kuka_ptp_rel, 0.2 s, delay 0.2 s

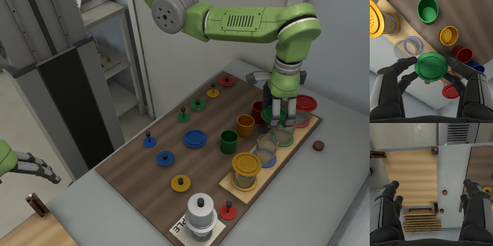R joints 22 -41 66 91 115 154 2, 344 -304 214, 0 0 -100, 0 100 0, 126, tips 18 -74 147, 18 74 147, -18 74 147, -18 -74 147. L joints 10 17 18 68 133 129 78, 554 283 137, 0 0 -100, -70 71 0, 57, tips 19 36 146, 18 -37 146, -18 -37 146, -18 36 146. Torso joints 848. Base. Camera 786 -260 702, -50 46 -73, 72 70 -5

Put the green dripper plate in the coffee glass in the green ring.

R: PTP_REL {A1 0.06, A2 -0.05, A3 -0.01, A4 0.06, A5 0.04, A6 -0.03, A7 -0.03}
L: PTP_REL {A1 0.50, A2 1.69, A3 -1.58, A4 -1.82, A5 1.60, A6 -2.70, A7 1.10}
L: GRIP(41.8)
